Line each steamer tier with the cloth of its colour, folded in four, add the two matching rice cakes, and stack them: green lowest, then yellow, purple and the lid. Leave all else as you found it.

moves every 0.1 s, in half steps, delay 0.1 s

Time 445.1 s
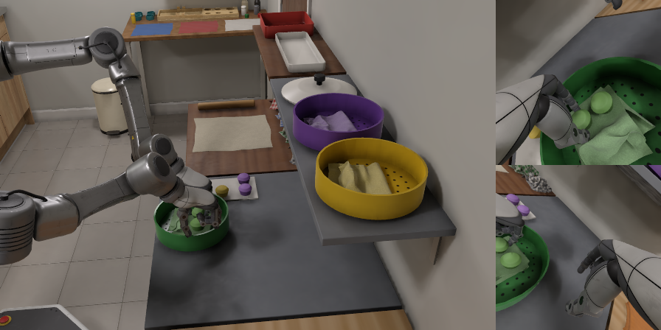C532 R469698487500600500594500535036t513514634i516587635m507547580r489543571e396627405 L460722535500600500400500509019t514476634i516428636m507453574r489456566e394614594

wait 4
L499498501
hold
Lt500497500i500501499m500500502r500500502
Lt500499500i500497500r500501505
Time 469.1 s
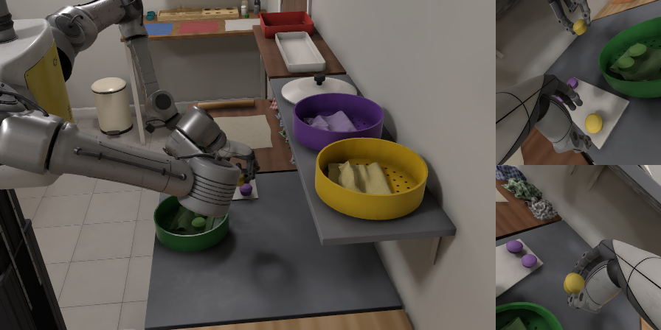C532 R492691532501600501594499534032t514525634i525574636m507573635r489544566e481630437 L453711580500600500406500533057t513486634i525412635m507412635r489457571e399593634

R519490440 L504508486
R505496476500502500500t499504499
hold
Rt499504499
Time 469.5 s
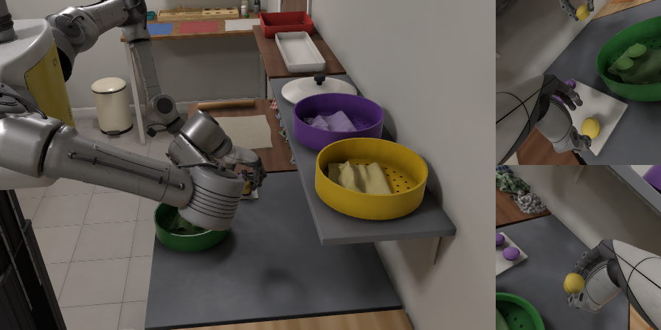C532 R495690522500600501595500531032t514525634i525574636m507573635r489544566e483628426 L455713578500600500406500533057t513486634i525412635m507412635r489457571e402596634

Rt499504499
Rt499504499
R500498494t499504499
Rt499504499
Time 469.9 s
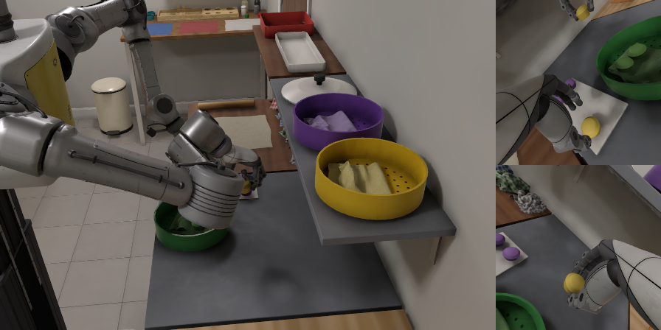C532 R495690522500600501595500531032t514525634i525574636m507573635r489544566e483628426 L454713578500600500406500533057t513486634i525412635m507412635r489457571e402596634

Rt499503499
Rt499503499
Rt499504499
Rt499504500
R502482485500502500500t499504500 L499506499
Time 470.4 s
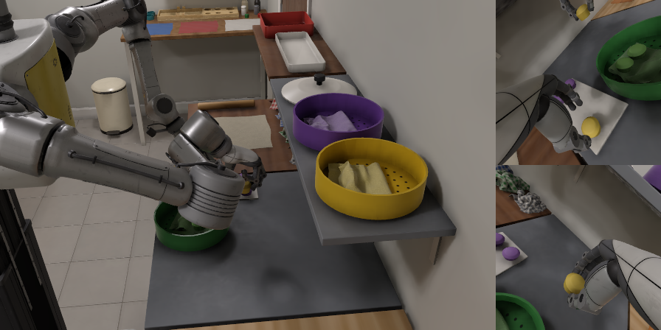C532 R495690522500600500595500531032t514525633i525574636m507573635r489544566e483628426 L454713578500600500406500533057t513486634i525412635m507412635r489457571e402596634

R509450462500506500500t499504500 L499520499
R515424446500510500500t499504499e518454457 L499530499e516526494
R517414439500510500500t499504499 L500530497
R516410437500510500500t498504499 L500526497
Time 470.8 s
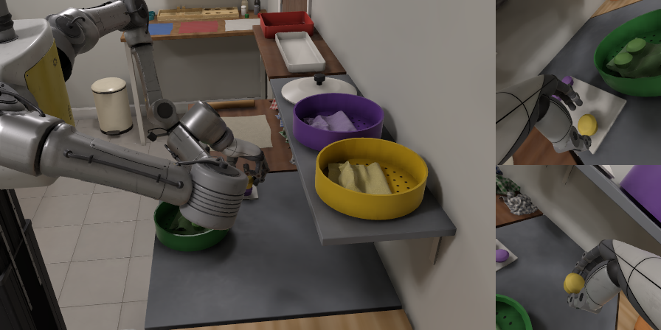C532 R498679514500600501597500526032t514525634i525574636m507573635r489544566e485623420 L455718578500600500406500533057t513486634i525412635m507412635r489457571e403599633

R515410436499510501500t498504499 L497524497
R515408436499510501500t498504499e510438448 L499520499
R513408434497510500500t498504499 L499518499
R511426447t498504499 L499512499
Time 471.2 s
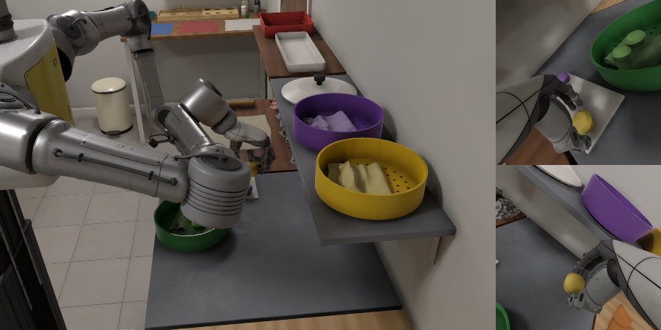C532 R501661501500600501598500519032t514525634i525574636m507573635r489544566e488612408 L455723578500600500406500533057t513486634i525412635m507412635r489457571e405603632

R506462471t498504499
R500488492500502500500t498503499i500498499m500498499
Rt498503499 L499498499
R497498500t498504500
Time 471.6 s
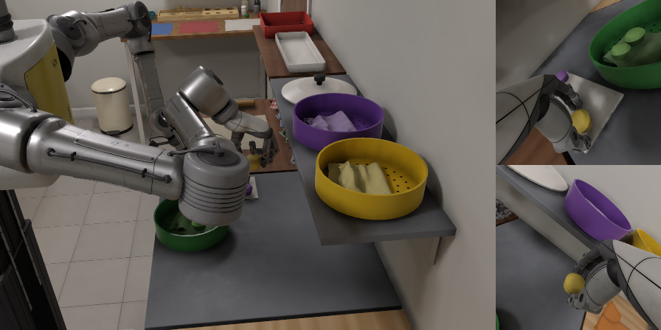C532 R503654496500600500599500517032t514525634i525574635m507572635r489544566e488606402 L455724578500600500406500533057t513486634i525412635m507412635r489457571e405605632

Rt498504500i500498500m500499500
Rt498504500
Rt498504499
Rt498505499i500497500m500498499
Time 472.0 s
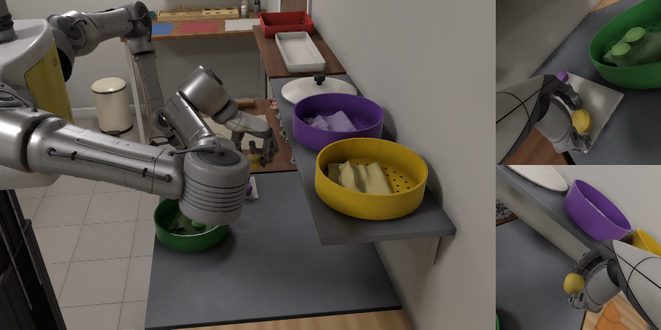C532 R503654496500600500599500517032t514525634i526574635m507572635r489544566e488606403 L455724578500600500406500533057t513486634i525412635m507412635r489457571e405605632

Rt498505499
Rt498504499
Rt498504499
Rt498505499m500498500 Lt500498500i500502500m500501500
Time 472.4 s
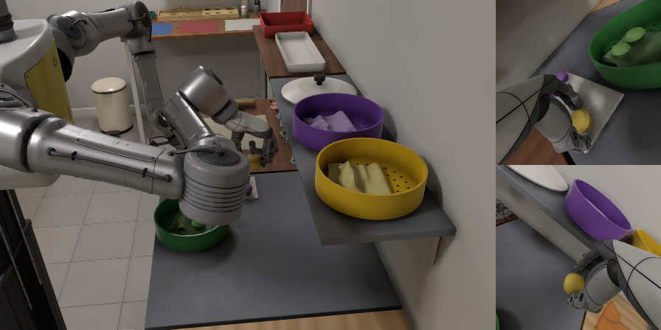C532 R503654496500600500599500517031t514525634i526574636m507572635r489544566e488606403 L455724578500600500406500533057t513486634i525412635m507412635r489457571e405605632

Rt498505499 Lt501495500i500505500m500505500
R497498497t498505499
Rt498505499 Lt501496500i500505500m500505500
Rt498505499 Lt501496500i500505500m500505500
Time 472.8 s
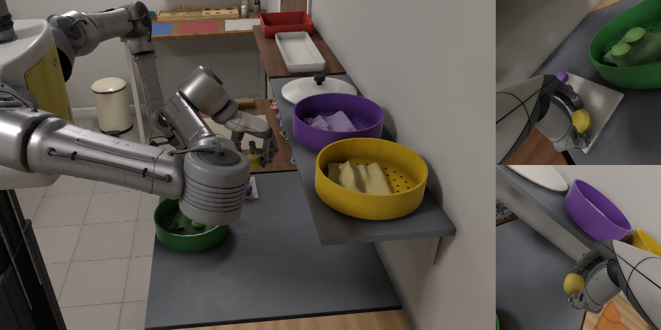C532 R503654496500600500599500517031t514525634i526574636m507572635r489544566e488606403 L455724578500600500406500533049t513482634i525417635m507417635r489457571e405605632

Rt498505499 Li500505500m500505500
Rt498505499 Lt501497500i500505500m500505500
Rt498505499 Lt501497500i500505500m500505500
Rt498505499 Lt501496500i500505500m500504500
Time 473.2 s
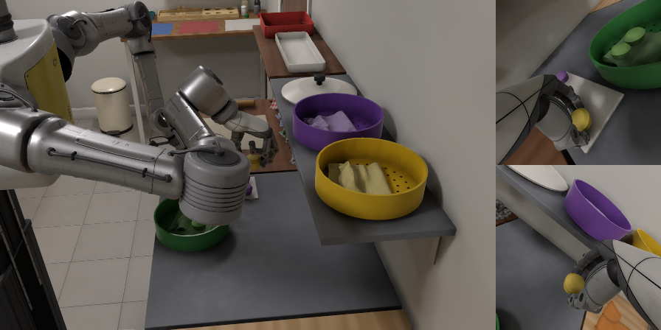C532 R503654496500600500599500517031t514525634i526574636m507572635r489544566e488606403 L455724578500600500406500533039t514478634i525423635m507423635r489457571e405605632

Rt498505499 Li500505500m500505500
Rt498505499 Lt500501500i500502500m500499500
Rt498505499 Lt500496499m500501499r500500499
Rt498505499 Lr500500497
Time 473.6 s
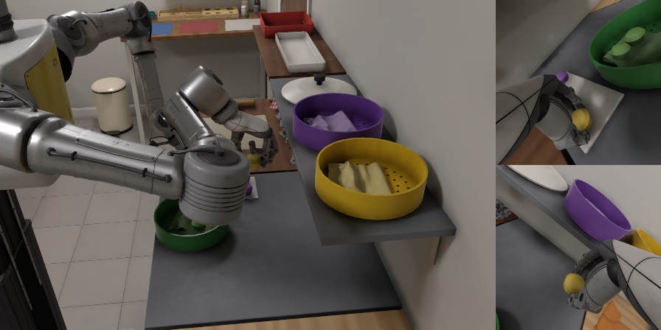C532 R503654496500600500599500517031t514525634i526574636m507572635r489544566e488606403 L455724578500600500406500533036t514478634i525426636m507425635r489457571e405605632

Rt498504499 Lt500494499i500502499m500503499
Rt498504499 Lt500496500m500502500r500500497
Rt498504499 Lt500496500r500499497
Rt498505499 Lt500496500
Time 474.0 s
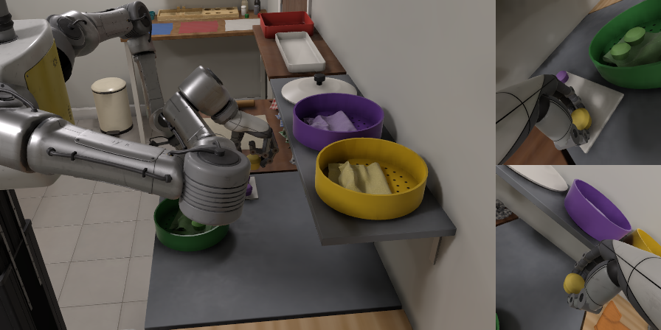C532 R503654496500600500599500517031t514525634i526574636m507572635r489544566e488606403 L455724578500600500406500533034t514477634i526426635m507425635r489457568e405605632

Rt498505499
Rt498505499
Rt498505499
Rt498505499
Rt498505499 L497498500
Rt498505499 Li500503500m500503500
Rt498505499
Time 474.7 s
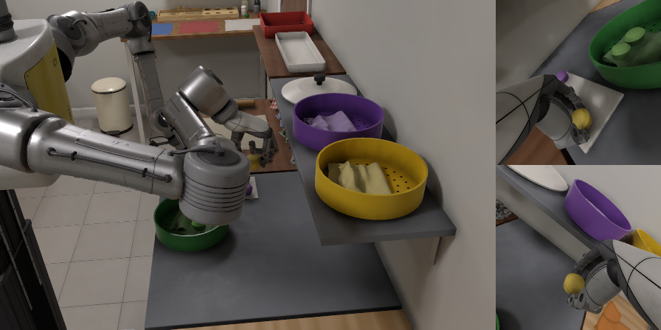C532 R503654496500600500599500517031t514525634i526573636m507572635r489544566e488606403 L455724578500600500406500533033t514476634i526426635m507426635r489456566e405605632

Rt498505499 L499498499
Rt498505499
Rt498505499 Lt500496499m500502499
R499478484500502500500t499505499 L499492499
R505440463500506500500t499504499 L499482499
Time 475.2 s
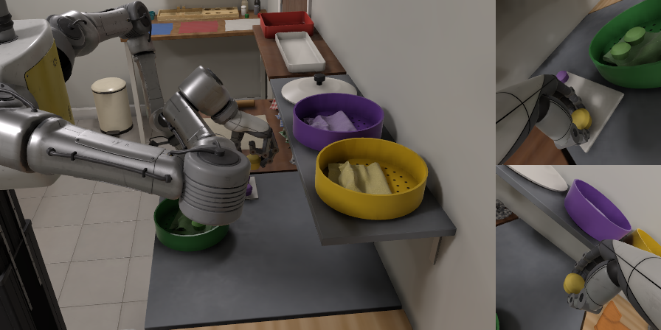C532 R503654496500600500599500517031t514525634i526573636m507572635r489544566e488606403 L455724578500600500406500533032t514476634i526427635m507427635r489456566e405605632

R508412447500508500500t499504499e497440455 L499470496
R512410438500510500500t499504499e493438450 L499462496
R518414433500508500500t499505500e488438448 L502456493
R526418431500506500500t499505500 L508452490
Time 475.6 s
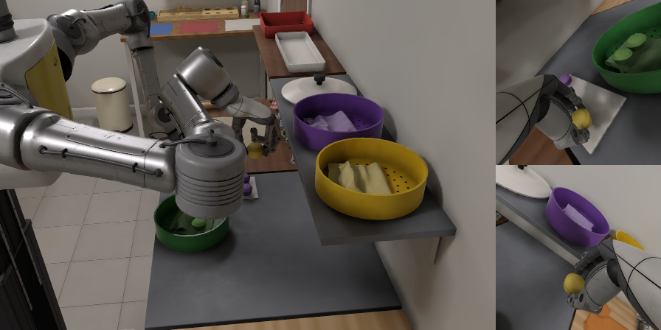C532 R504639487500600500599500512031t514525634i526573636m507572635r489544566e487596395 L455719578500600500406500533032t514476634i526427635m507427635r489456566e404601633

R535422428499506501500t499505500 L519444485
R542424427t499505499 L526436482
R548436427500504500500t499504499 L532432476
R552452432500506500500t499504499 L534430472e526450493
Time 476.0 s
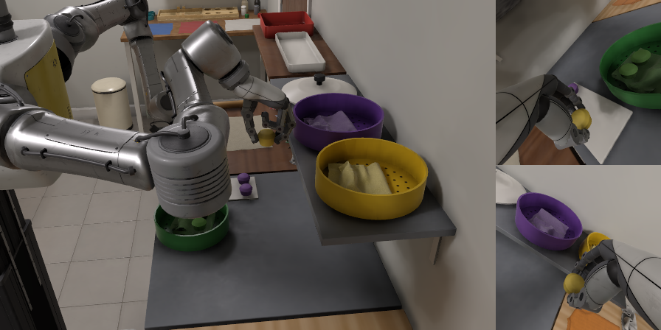C532 R512623473500600500600500508031t514525634i526574636m507572635r489544566e482585381 L458708576500600500406500533032t514476634i526427635m507427635r489456566e404593633

R558472439t499504499 L537428469e529452490
R566486445499504499500t499505499 L538426468500502500500e517458492
R575496451t499505499 L537424466500504500500
R586498455t499504499 L536422462
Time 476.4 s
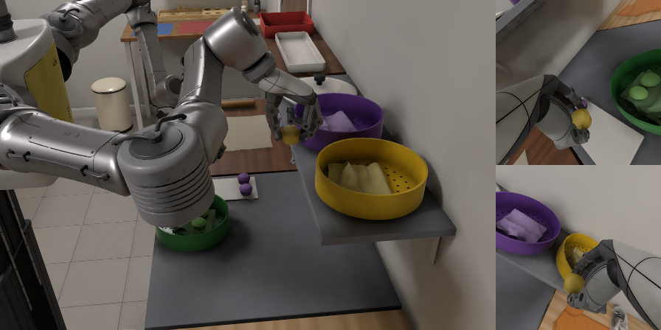C532 R524616460499600500600501505031t514525634i526574636m507572635r489544566e477581373 L466693570500600500406500533032t514475634i526427635m507427635r489456566e407583632

R593498457501502499500t499504499 L539420457501502499500e525462489
R596500457t499504499 L541420452501502499500
R593502462500502497500t499504499 L541420452500504500500
R584502470t499504499e512504519 L541420450
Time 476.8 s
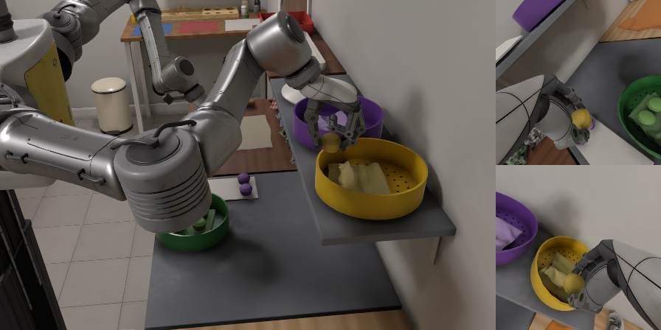C532 R544616451499600500600501503031t514525634i526574636m507572635r489544566e476583372 L475677561500600500406500535032t514475634i526427635m507427635r489456566e411575630

R568500477500504497500t499504499e514498525 L539420448500504500500
R550498484t499504499 L537422448
R532500490t499504500 L534426448
R516500497t499504500 L534430448501502499500
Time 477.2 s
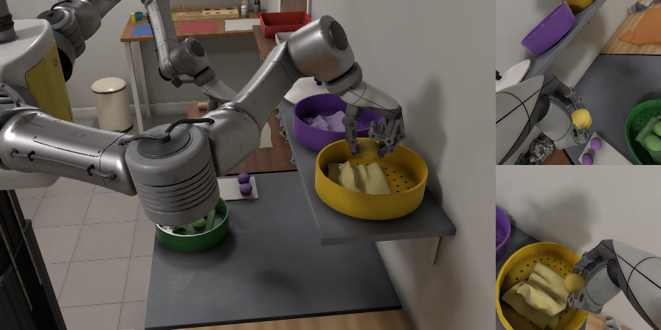C532 R559616446499600500600501502031t514525634i526574636m507572635r489544566e479583375 L483661551500600500407500538032t514475634i526427635m507427635r489456566e419564624

R507504499t499505500 L533430444
R506510500t499505499 L531432442e545442454
R504514499t499505499 L531434442500502500500
R503516500t499505499 L531434442
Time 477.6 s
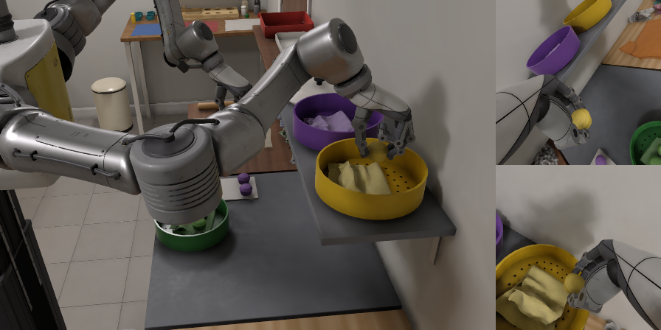C532 R562617446500600500600500501031t514525634i526573636m507572635r489544566e479583377 L491647540500600500408500539032t514475634i526427635m507427635r489456566e427553617

R501520499t499504499 L531434439
R501524499t499504499 L530436438
R501526499t499504499 L529438436500502497500e533446438
R501526499t499505499 L529440436
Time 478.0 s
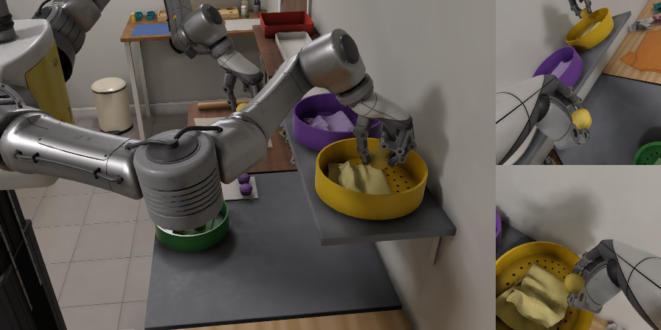C532 R563622446500600500600500502031t514525634i526573636m507572635r489544566e480586377 L498633527500600500408500539032t514475634i526427635m507427635r489456566e434541606

R500528500t499505499 L527440435
R497530500t499504499 L525442432500502500500
R497524500t499504499 L518454446
R497510500t499504499 L508476474
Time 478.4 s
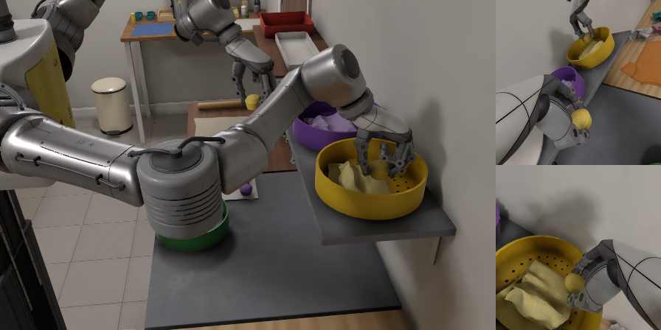C532 R564628446500600500600500501031t514525634i526573636m507572635r489544566e480590377 L504621514500600500409500541032t514475634i526427635m507427635r489456566e439530592

Rt499504499 L499494496499500499500
Rt499504499
Rt499504499
Rt499504500
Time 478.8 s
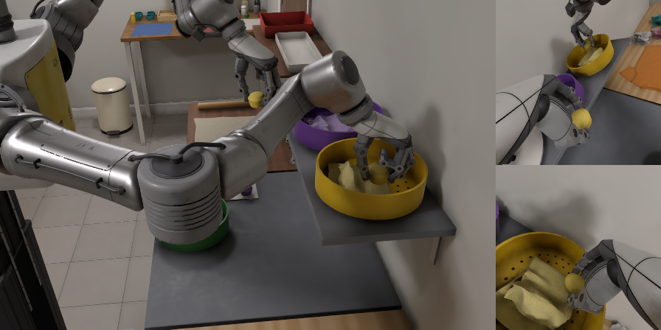C532 R564630445500600500600500502031t514525634i526573636m507572635r489544566e480590377 L505619510500600500409500541032t514475634i526427635m507427635r489456566e440528589

R497498500t499504500
R499498501t499505500 L499500501
R497498503t499505499 L497500503
Rt499505499
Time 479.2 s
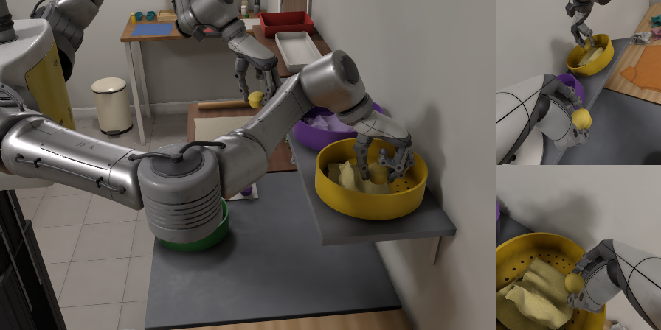C532 R564630446500600500600500501031t514525634i526573636m507572635r489544566e480590377 L505619510500600500409500541032t514475634i526427635m507427635r489456566e440528589

Rt499504499
Rt499504499
Rt499504499
R497506500t499505499
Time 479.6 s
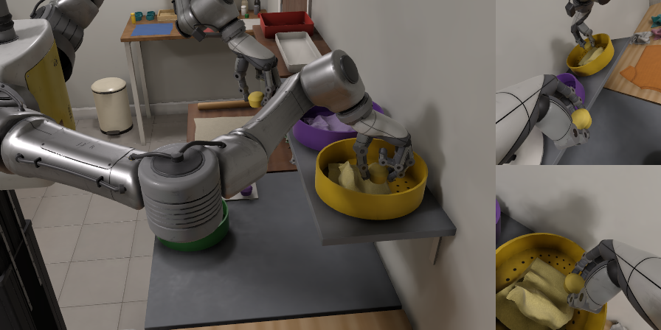C532 R564630446500600500600500502031t514525634i526573636m507572635r489544566e480591377 L505619510500600500409500541032t514475634i526427635m507427635r489456566e439528590

R497516503t499505499
R497520503t499504499
R499518501t499504499
R497514500t499504499
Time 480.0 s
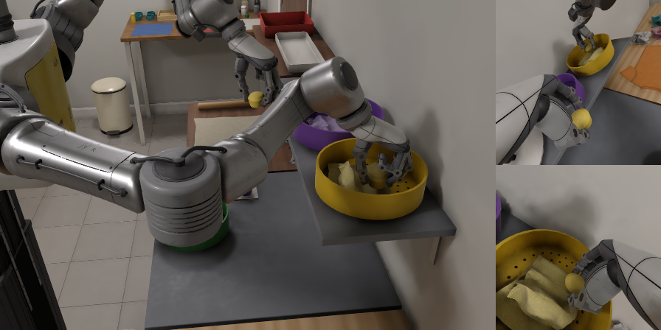C532 R564634446500600500600500502031t514525634i526573636m507572635r489544566e480592377 L505619510500600500409500541032t514475634i526427635m507427635r489456566e439528590

R497512500t499505499
R497510500t499505499
R497508500t499504499
Rt500505499
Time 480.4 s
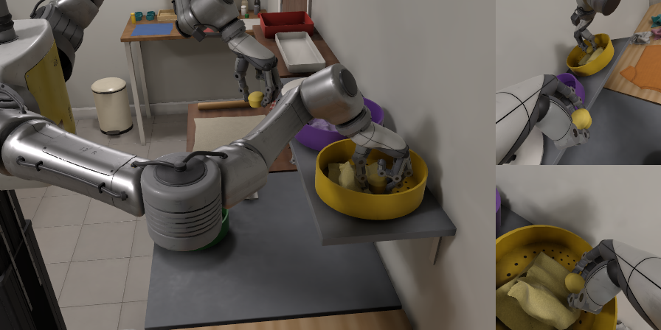C532 R564636446500600500600500502031t514525634i526573636m507572635r489544566e480594377 L505619510500600500409500541032t514475634i526427635m507427635r489456566e439528590

hold
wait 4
Rt500504500
Rt500502500i500500499m500501499r500499502
Rt500499501i500503500m500505500r500499505
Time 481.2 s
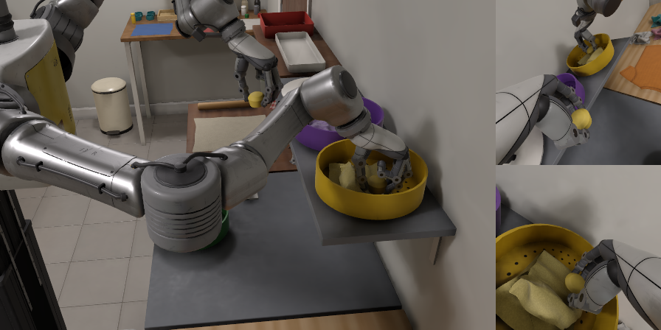C532 R564637446500600500600500502031t514526634i526573636m507572635r489544566e480594377 L505619510500600500409500541032t514475634i526427635m507427635r489456566e440528590

Rt499495500i500508500m500509500r500499505
Rt498490500i499512500m500513500
Rt499492500i499509500m500509500
Rt499496500i500504500
